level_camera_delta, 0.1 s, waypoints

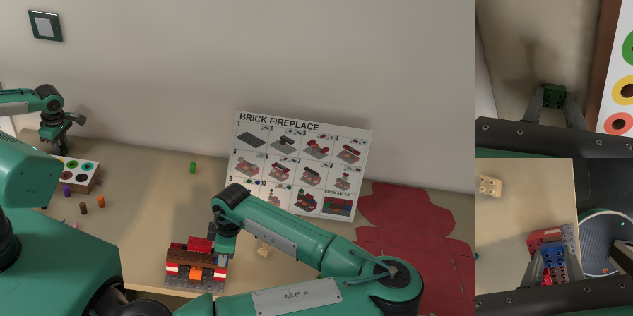R 63 907 597, -1 100 0, -8 0 -100, 30. L -488 994 1031, 0 100 0, -26 0 -97, 30. Base. Camera 1012, 8 68 73, 99 -11 0

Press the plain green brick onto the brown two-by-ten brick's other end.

R500506500500500499470 L500500500500498500470 B500500500
